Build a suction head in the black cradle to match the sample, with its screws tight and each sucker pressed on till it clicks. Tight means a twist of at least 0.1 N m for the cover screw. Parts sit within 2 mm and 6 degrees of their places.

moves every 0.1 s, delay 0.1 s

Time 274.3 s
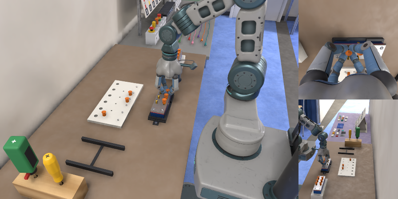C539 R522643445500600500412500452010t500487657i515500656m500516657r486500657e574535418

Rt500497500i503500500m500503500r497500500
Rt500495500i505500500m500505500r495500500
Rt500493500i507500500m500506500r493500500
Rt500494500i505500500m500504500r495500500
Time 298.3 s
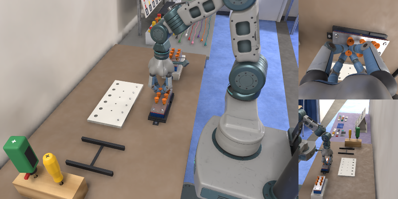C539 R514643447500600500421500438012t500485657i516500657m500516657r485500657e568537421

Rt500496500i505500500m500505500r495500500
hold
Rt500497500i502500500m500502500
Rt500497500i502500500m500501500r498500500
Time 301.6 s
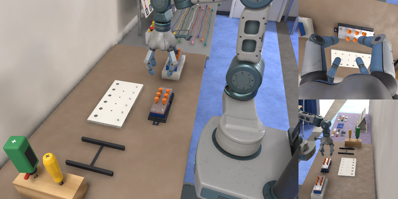C539 R514615447500600500421500438076t500453658i547500658m500548658r453500657e577534416

done
